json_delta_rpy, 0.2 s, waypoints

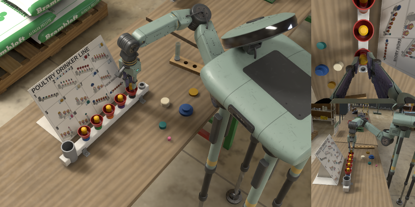R 549 262 137, 0 0 -100, 96 26 0, 21. Base. Camera -473 857 1528, 50 -35 -79, -58 -81 0

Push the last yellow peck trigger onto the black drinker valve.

{"arm": {"position": {"x": -0.1, "y": 0.0, "z": -10.9}, "rotation": {"roll": 0.1, "pitch": -0.1, "yaw": 0.0}, "grip": 0.10}}
